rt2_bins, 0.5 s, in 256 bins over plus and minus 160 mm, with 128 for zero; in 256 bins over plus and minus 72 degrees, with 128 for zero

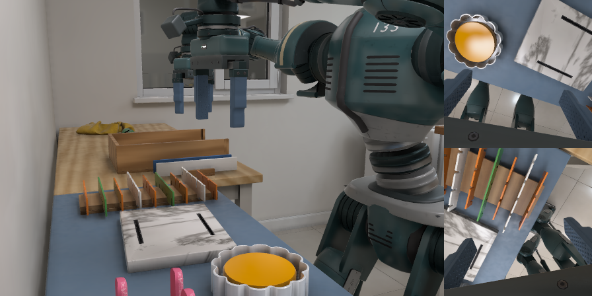R 290 -377 230, 4 5 -100, -88 -48 -6, 110. L 416 -5 253, 0 0 -100, 0 -100 0, 110. Base. Camera 721 576 324, -46 -87 -19, -88 47 0

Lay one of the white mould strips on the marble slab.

0 133 129 102 129 132 95 0 128 128 128 128 128 128 0 128 128 128
